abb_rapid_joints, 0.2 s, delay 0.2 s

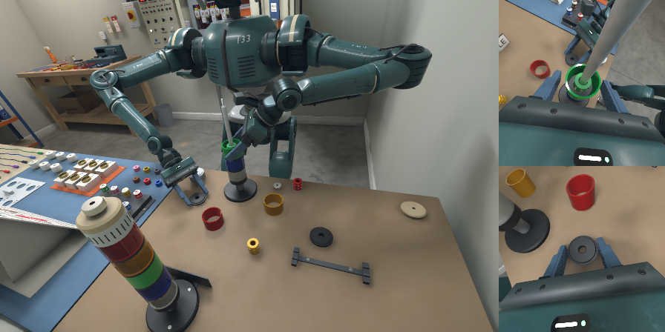R joints 85 35 -122 104 -137 12 39, 466 -16 16, 31 68 -66, 90 -43 -1, 55. L joints 75 67 -83 130 -89 41 -14, 390 105 164, 24 -71 -67, -95 -32 0, 74. Torso joints 374. Base. Camera 856 391 500, -71 -37 -60, -37 92 -13
T_ROB_R: MoveAbsJ [85.3,35.2,-121.7,103.9,-137.0,11.6,39.2], vmax, fine, tool0;
T_ROB_R: g_MoveTo 55.1;
T_ROB_L: MoveAbsJ [75.0,67.5,-83.2,129.9,-88.5,40.9,-14.3], vmax, fine, tool0;
T_ROB_L: g_MoveTo 74.2;
Set_torso [373.8];
Set_base [0.0,0.0,0.0];

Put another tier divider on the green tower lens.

T_ROB_R: MoveAbsJ [85.8,34.6,-122.3,103.6,-136.1,11.3,39.3], vmax, fine, tool0;
T_ROB_R: g_MoveTo 51.2;
T_ROB_L: MoveAbsJ [75.3,68.9,-82.5,130.3,-86.7,41.4,-15.6], vmax, fine, tool0;
Set_base [-0.2,0.0,0.0];
